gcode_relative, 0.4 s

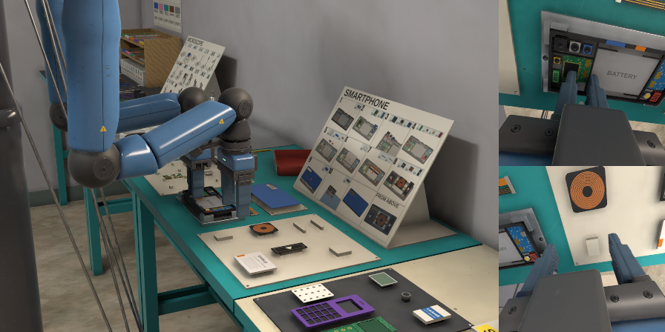R 350 -172 67, -1 0 -100, 0 -100 0, 70. L 331 34 33, -1 -2 -100, 0 -100 2, 17. Base. Camera -170 -1396 585, 39 87 -31, 91 -41 0

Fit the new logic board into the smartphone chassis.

T2 G91 G1 X0.1 Y0.0 Z7.1
